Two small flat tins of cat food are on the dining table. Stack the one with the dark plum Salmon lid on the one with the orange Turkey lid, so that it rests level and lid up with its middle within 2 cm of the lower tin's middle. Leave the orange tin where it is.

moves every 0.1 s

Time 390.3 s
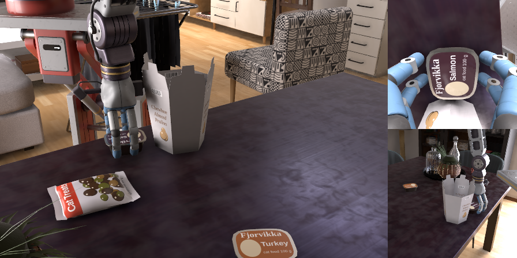C525 R457611461500600500469500595080t518451647i518548647m482548647r482452647e468455450

Ri500498500m500498500r500502500
Rt500504500i500494500m500494500r500506500
Rt500508500i500491500m500491500r500509500
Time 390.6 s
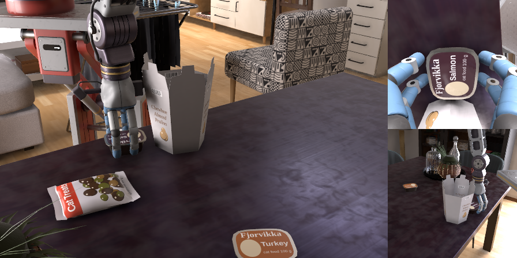C525 R457611461500600500469500595075t518453647i518544647m482544647r482456647e468455449

Rt500510500i500489500m500489500r500511500
Rt500510500i500488500m500488500r500512500
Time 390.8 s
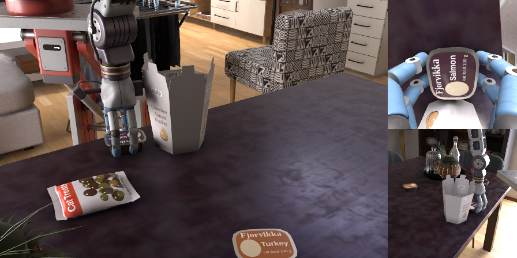C525 R457611461500600500469500595062t518460647i518538647m482538647r482462647e468455449

Rt500510500i500495500m500495500r500505500
Rt500501500i500499500m500499500r500501500
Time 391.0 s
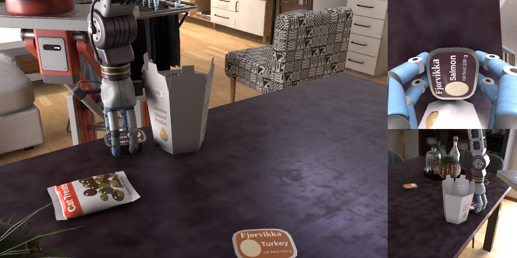C525 R457611461500600500469500595058t518463647i518536647m482538647r482463647e468455449

Rt500503499i500494499m500493499r500507499
Rt500506499i500487498m500487498r500512498
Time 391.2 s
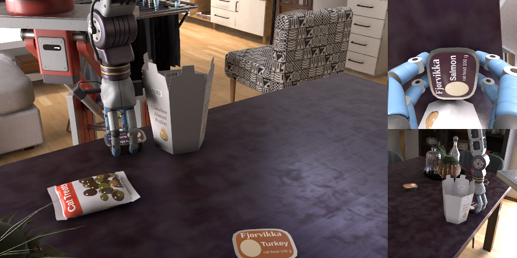C525 R457611461500600500469500595057t518462647i518536647m482537647r482463647e468455449

Ri500488498
R500498500t500506499i500490498
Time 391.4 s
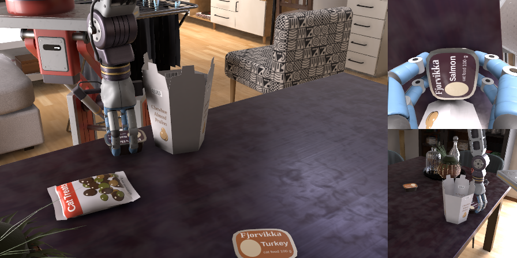C525 R457611461500600500469500595056t518463647i518535646m482537647r482464647e468455449

R500492499
R499484496
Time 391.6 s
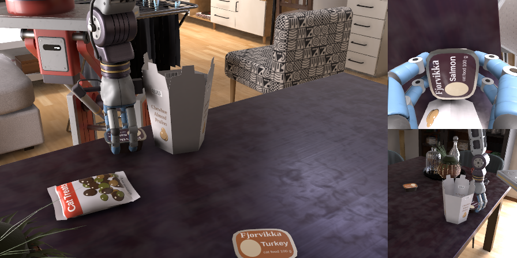C525 R457609461500600500469500595055t518463646i518534646m482537647r482464647e467453450

R501476484
R503472471
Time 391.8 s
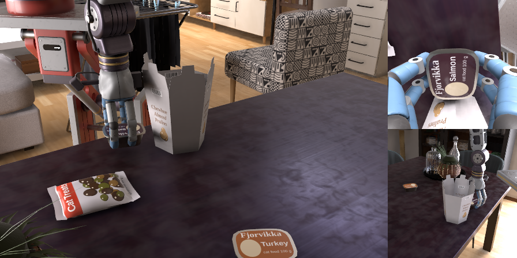C525 R457605458500600500469500595055t518463646i518534646m482537647r482464647e464448451

R507475459
R510480453
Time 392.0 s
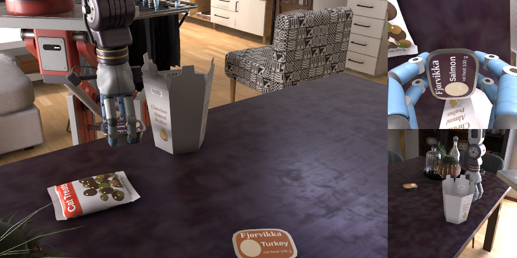C525 R458599448500600500469500595055t519463646i518534646m482537647r482464647e458442451

R515487454
R518490458
